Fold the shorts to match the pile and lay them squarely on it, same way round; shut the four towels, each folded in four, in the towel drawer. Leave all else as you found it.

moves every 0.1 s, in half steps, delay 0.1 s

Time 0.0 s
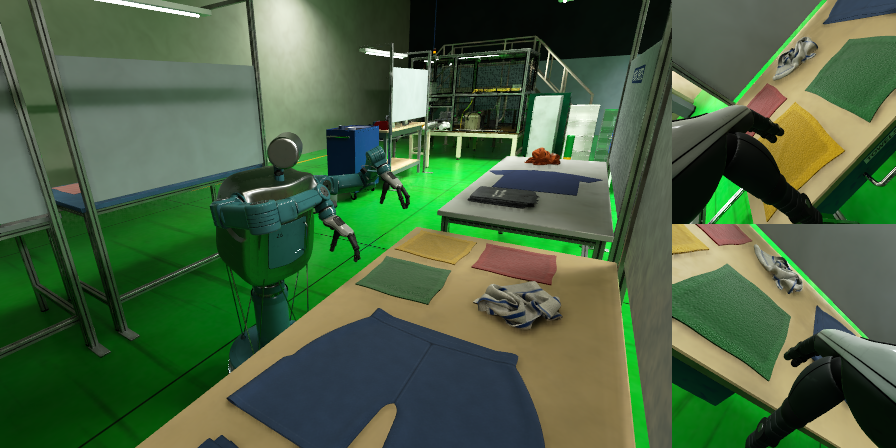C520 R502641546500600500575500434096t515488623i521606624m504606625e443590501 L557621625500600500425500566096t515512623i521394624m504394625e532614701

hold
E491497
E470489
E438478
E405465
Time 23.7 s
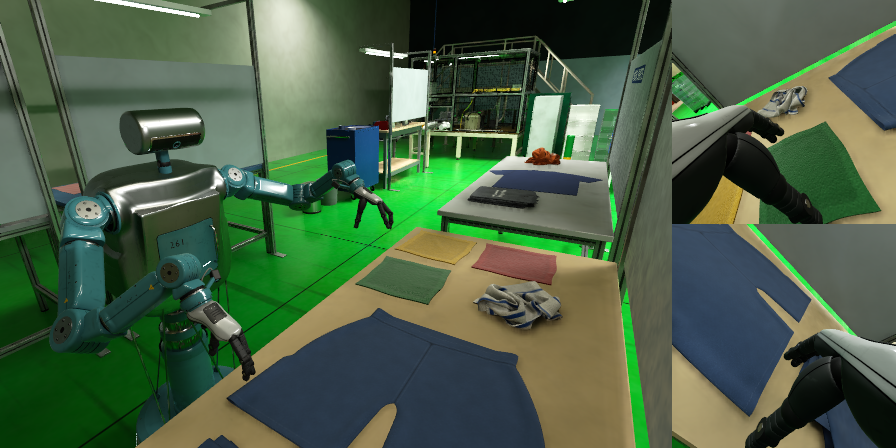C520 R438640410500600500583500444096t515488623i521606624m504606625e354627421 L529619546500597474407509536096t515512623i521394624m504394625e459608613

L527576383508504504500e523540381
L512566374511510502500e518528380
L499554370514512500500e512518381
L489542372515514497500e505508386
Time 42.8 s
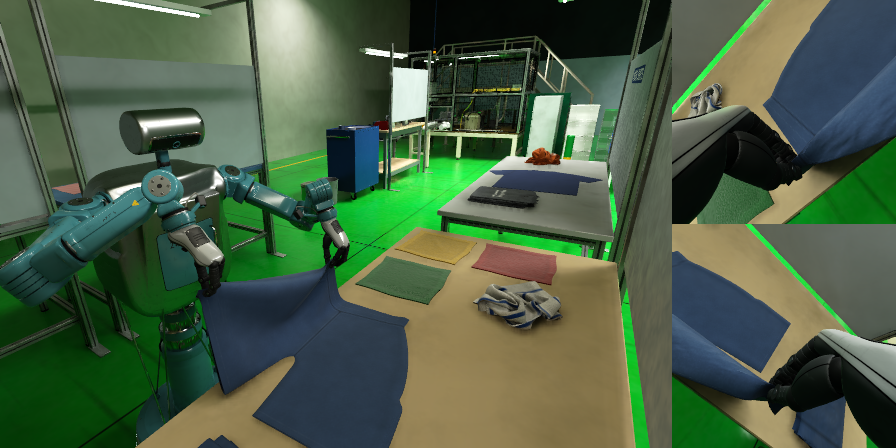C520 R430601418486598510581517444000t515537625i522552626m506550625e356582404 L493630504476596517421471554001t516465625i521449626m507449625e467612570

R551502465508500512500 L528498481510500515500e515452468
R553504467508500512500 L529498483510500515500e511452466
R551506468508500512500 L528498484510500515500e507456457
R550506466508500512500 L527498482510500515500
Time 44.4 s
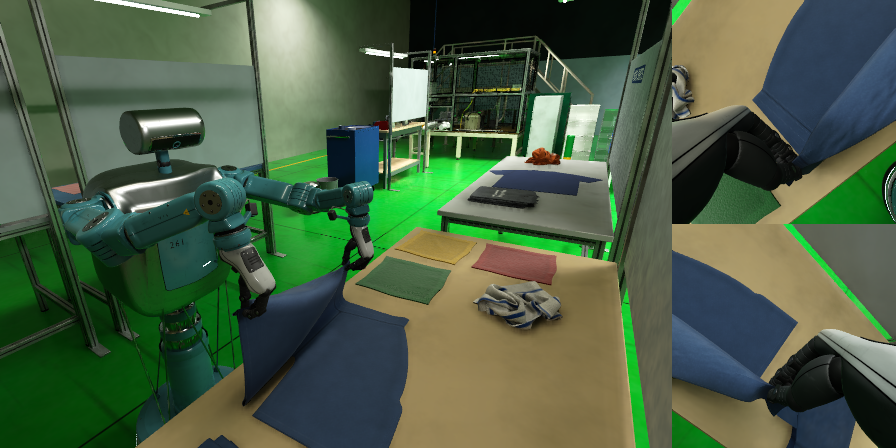C520 R454603403467592523576540448000t515537625i522551626m506550625e384572421 L505629497453582533432443546001t516465625i521449626m507449625e469591548

R495500503 L497500502 B503500501
R495500503 L494500502 B504499501
R493500504 L492500503 B504499501
R488500503501502502500 L491500504 B504499501
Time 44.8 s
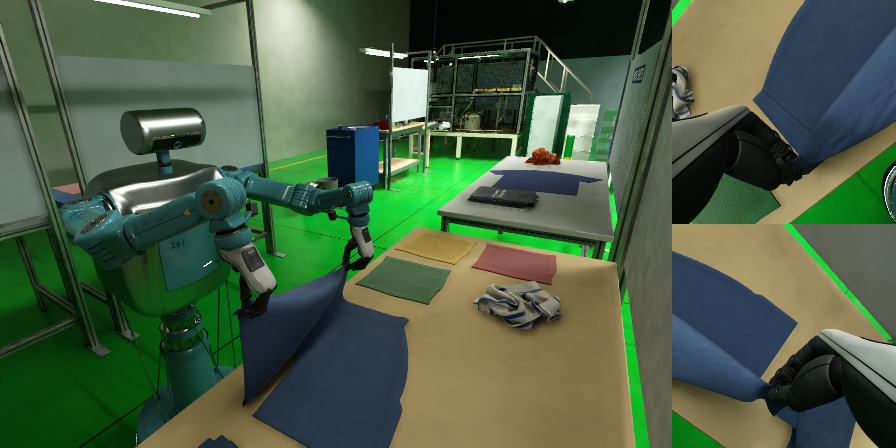C520 R454603403467592522576540448000t515537625i522551626m506550625e384572419 L505629496453582532432443546001t516465625i521449626m507449625e470592549

R487500506 L490500507 B505500501
R488500508 L490500507501502502500 B507499502
R486500507 L489500505 B508499502
R483500507 L486500504 B508499502
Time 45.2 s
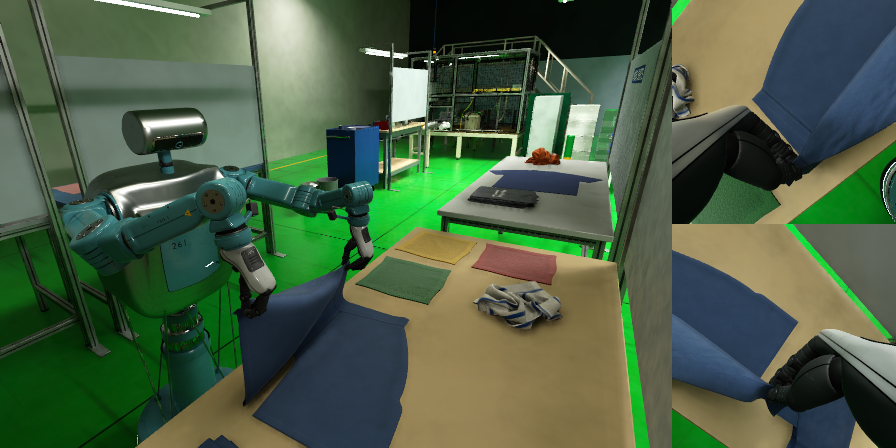C520 R454603403467591523575540448000t515537625i522551626m506550625e384574416 L505629497453582533432443546001t516465625i521449626m507449625e472594550

R481500508 L484500508 B508499502
R481498510 L483500511 B509499502
R481500510502502499500 L484500508500502500500 B510499503
R478500510 L482500509 B511498503
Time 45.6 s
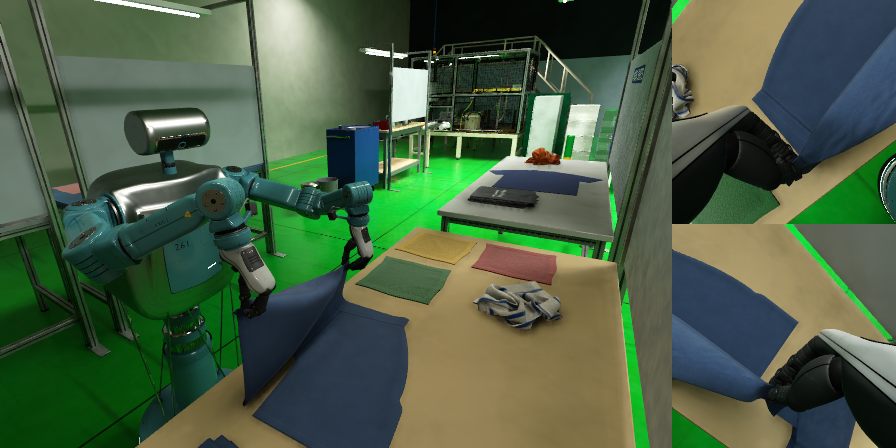C520 R453603403467592523576540448000t515537625i522551626m506550625e384576410 L504629497453582533432443546001t516465625i521449626m507449625e475596551

R476500511500502500500 L480500510 B512498503
R475500514 L479500511 B512498503
R474500515 L479500511498502501500 B513498503
R474498515501502502500 L479498511 B513498503
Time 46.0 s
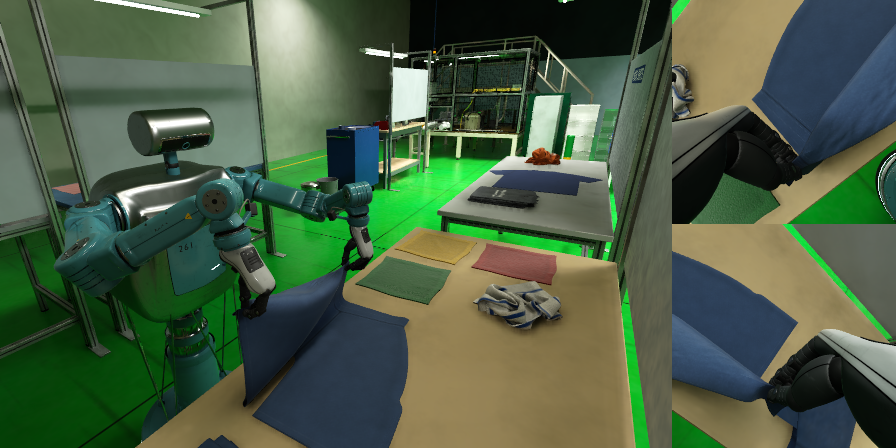C520 R454604403467592523576540448000t515537625i522551626m506550625e384578404 L504629497453582532432443546001t516465625i521449626m507449625e479599552

R473500513 L476500511501502502500 B514498503
R471500514e474504486 L475500513 B514498504
R469500515 L475500513e502506522 B515498504
R467498516500502500500 L475500513500502500500e504500526 B515498504
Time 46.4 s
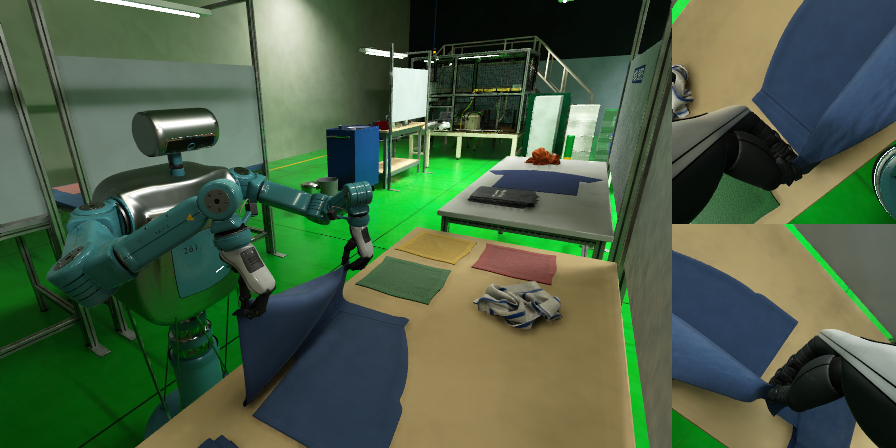C520 R453604403467592523576540448000t515537625i522551626m506550625e386580397 L504629497452582532432442546001t516465625i521449626m507449625e483602553

R468498517 L475498513e503500527 B516498504
R467500516 L472500512e500502523 B516498504
R467500515501502502500 L472500512501502502500e500502523 B516498504
R467500518 L471500513e502502522 B516498504
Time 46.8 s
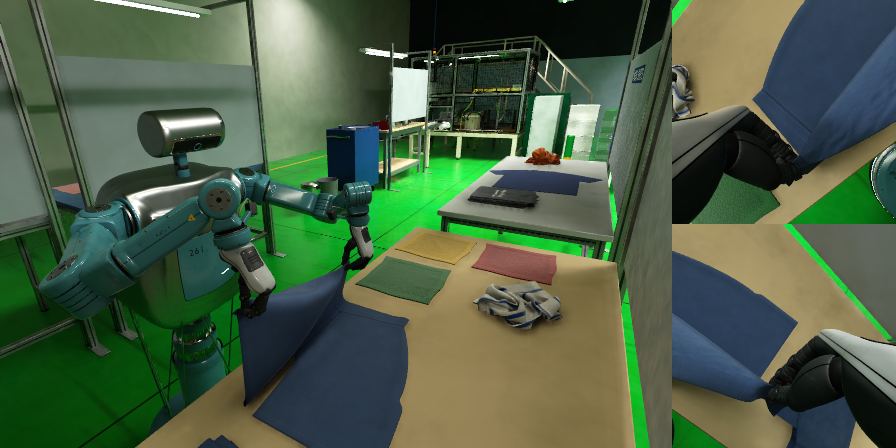C520 R453603403467592523576540448000t515537625i522551626m506550625e387581390 L504629497453582532432443546001t516465625i521449626m507449625e488602556

R466500518 L472500515500502500500e501502525 B517498504
R466500518500502500500 L472500515e500502523 B517498504
R465500516 L472500515e499500522 B517498505
R464500517 L470500516501502502500e498502520 B517497505
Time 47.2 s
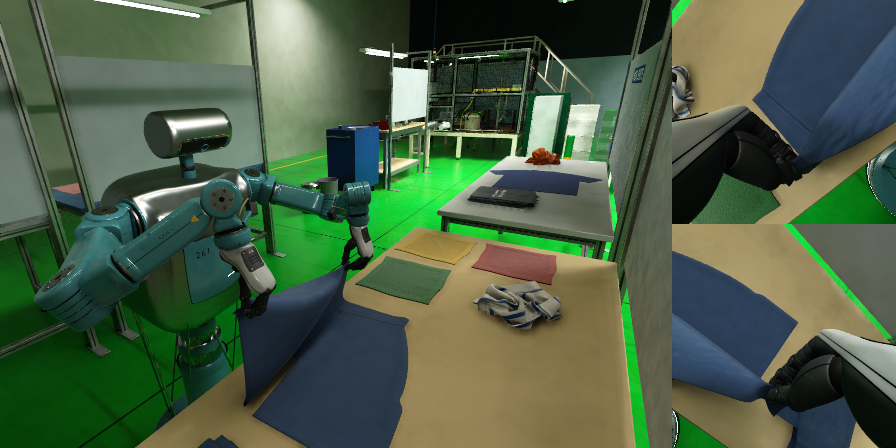C520 R454603404467592523575540448000t515537625i522551626m506550625e390583384 L504629497453582532432443546001t516465625i521449626m507449625e494603558

R465498519 L471500515e499500522 B517497504
R466500517501502502500 L471500514 B517498504
R466500517 L471498514500502500500 B517498504
R466500517500502500500 L472500516 B517498504
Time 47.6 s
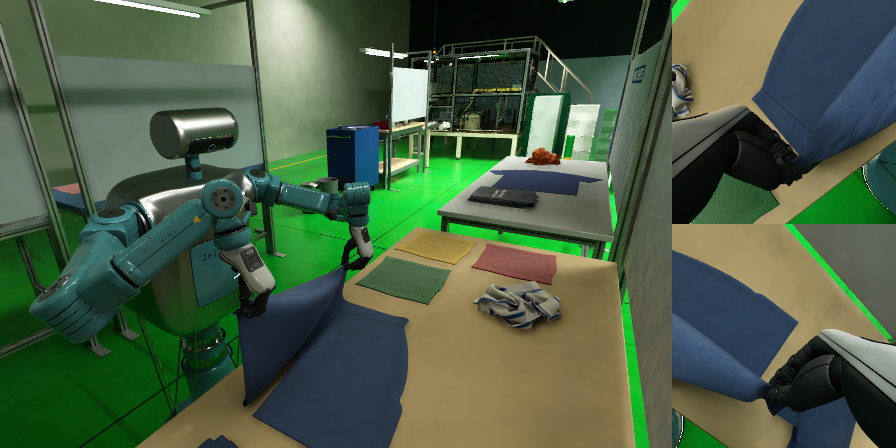C520 R453603404467592523576540448000t515537625i522551626m506550625e393584378 L504629497453582532432443546001t516465625i521449626m507449625e499603559

R465500515 L471500514501502502500e499498519 B517498504
R466498517502502499500 L471500514501502502500 B517497505
R467498519501502502500 L472498516 B517497505
R466500517501502502500 L471500514500502500500 B517498504
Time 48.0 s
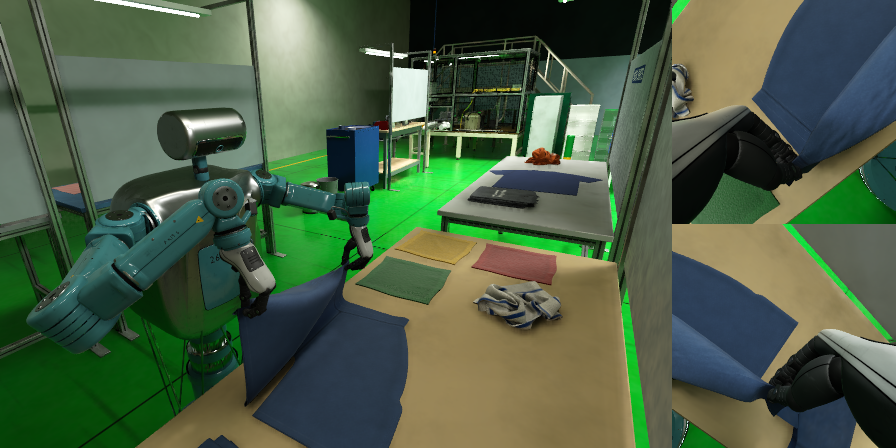C520 R454603404467592523576540448000t515537625i522551626m506550625e396584372 L504629497453582532432443546001t516465625i521449626m507449625e504603560

R466500517e476492493 L473500513 B516498504
R467500516 L474500514e499496514 B516498504
R467498516500502500500 L474498514501502502500e498494517 B515498504
R470498516 L475500513 B515498504
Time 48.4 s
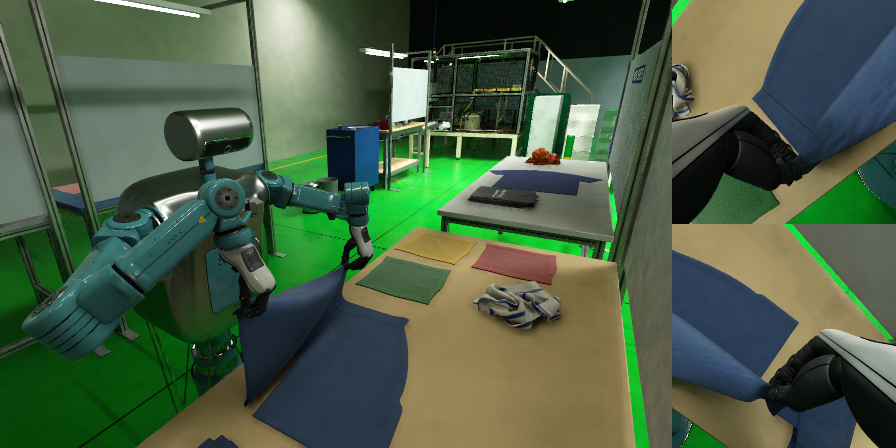C520 R453603404467592523576540449000t515537625i522551626m506550625e399583366 L504629497453582532432443546001t516465625i521449626m507449625e508604560

R472500515 L474500512 B514498504
R471500513501502502500 L476500510500502500500 B514498503
R473500512 L479500511 B514498503
R473500514 L479500511 B513498503
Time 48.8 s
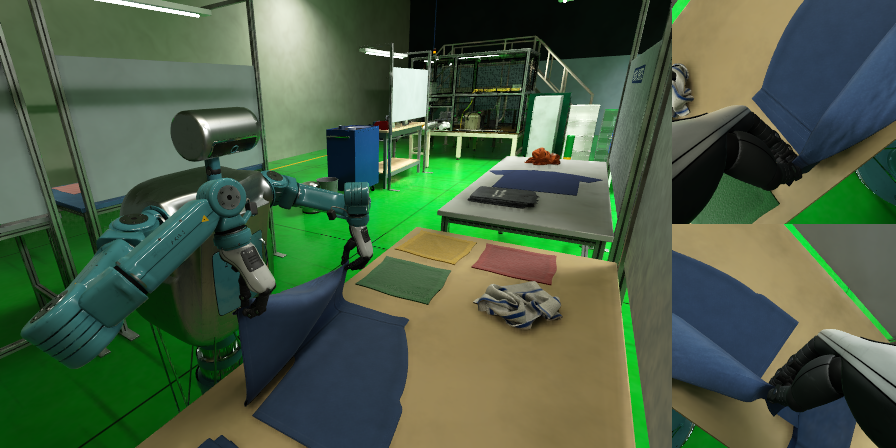C520 R453603404467592523575540448000t515537625i522551626m506550625e403583362 L504629497453582532432443546001t516465625i521449626m507449625e512604560

R475500513 L479500511 B512498503
R475498513 L479500511500502500500 B512498503
R477498512500502500500 L480500510 B512499503
R480500510 L482500509 B511499503
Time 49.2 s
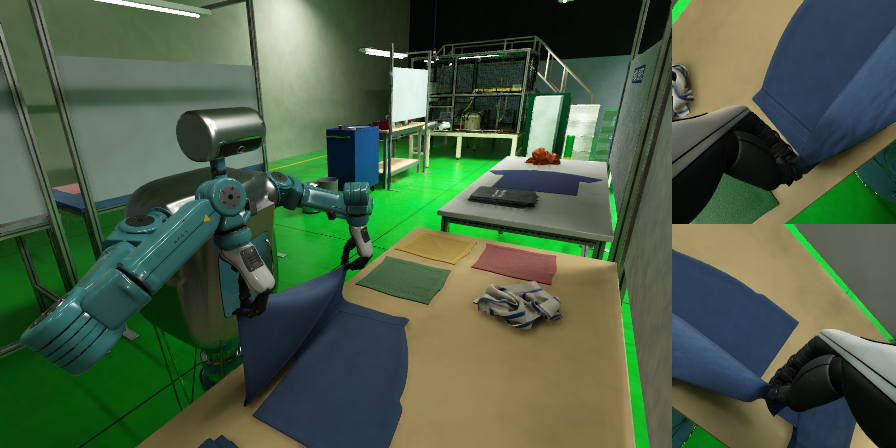C520 R453603404467592523576540449000t515537625i522551626m506550625e406582358 L504629497453582532432443546001t516465625i521449626m507449625e515604560

R480500510 L484498508 B510499503
R480500510 L484498508501502502500e502494508 B509499502
R484500508 L486500507 B508499502
R486500507 L488500506 B507499502
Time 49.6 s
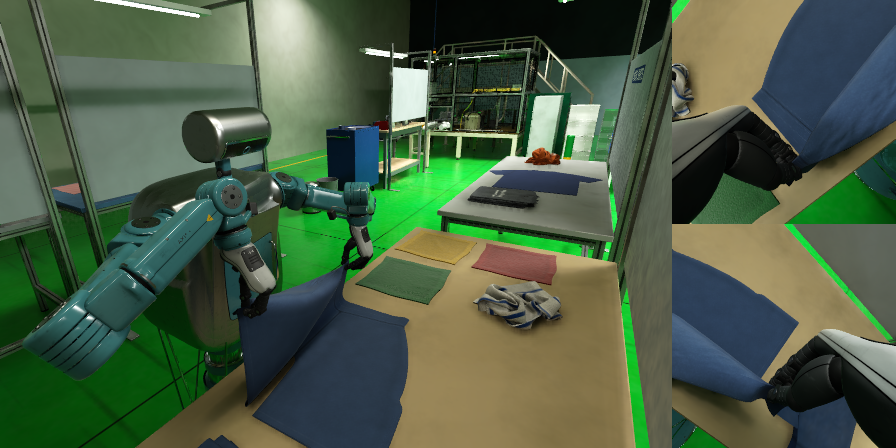C520 R454604404467592523576540449000t515537625i522551626m506550625e409582356 L504629497453582532432442546001t516465625i521449626m507449625e518604560

R486498507500502500500 L487500506 B507499502
R485498505 L489500505 B506499501
R489500505 L493500504 B505499501
R491500504 L493500504 B504499501
